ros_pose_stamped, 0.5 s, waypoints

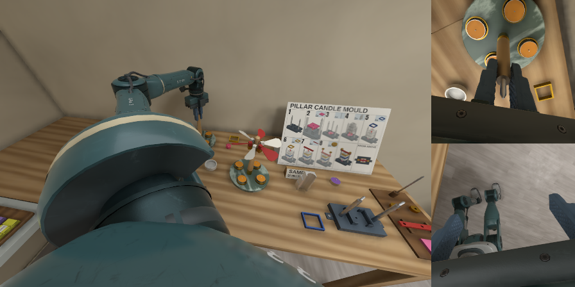R 411 -301 1296, 0 0 -100, 0 -100 0, 110. L 317 698 964, 0 0 -100, 96 27 0, 16. Base. Head 61 41. Camera 71 74 1356, 37 66 -65, 87 -49 0
right_pose: {position: {x: 0.4108, y: -0.3012, z: 1.2959}, orientation: {x: -1.000, y: 0.000, z: 0.000, w: 0.000}}
right_gripper: {position: 0.1100}
left_pose: {position: {x: 0.3166, y: 0.6975, z: 0.9643}, orientation: {x: 0.605, y: 0.796, z: -0.001, w: 0.000}}
left_gripper: {position: 0.0162}
base: {forward: 0.0000, left: 0.0000, turn_left: 0.000}
head: {pan: 1.061, tilt: 0.711}

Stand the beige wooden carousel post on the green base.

right_pose: {position: {x: 0.4106, y: -0.3011, z: 1.2960}, orientation: {x: -1.000, y: 0.000, z: 0.000, w: 0.000}}
left_pose: {position: {x: 0.3168, y: 0.6974, z: 0.9514}, orientation: {x: 0.605, y: 0.796, z: -0.001, w: 0.001}}
left_gripper: {position: 0.0094}
